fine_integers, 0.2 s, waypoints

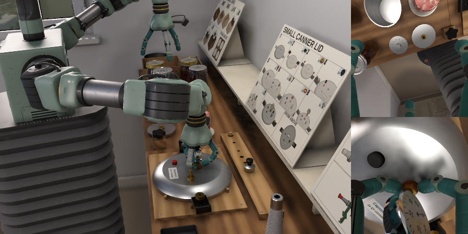R 441 -252 42, 0 0 -100, 34 -94 0, 26, tips 0 -21 132, 19 11 133, -18 10 132. L 459 161 299, 0 0 -100, 0 -100 0, 142, tips 0 82 147, 71 -41 147, -71 -41 147. Base. Camera 129 -1177 673, 24 87 -43, 96 -29 -5
44063,-25221,4161,-30930,-5504,20,2631,0,-2102,13221,1871,1095,13253,-1796,1044,13225,45929,16089,29862,-31402,-3,30,14210,0,8200,14657,7110,-4104,14653,-7109,-4104,14653,0,0,0

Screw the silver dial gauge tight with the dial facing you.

44129,-25189,4226,-30932,-5459,15,2034,0,-1602,13221,1471,795,13253,-1396,844,13225,45920,16074,29868,-31405,-3,31,14210,0,8202,14656,7110,-4104,14653,-7109,-4104,14653,5,-18,-2
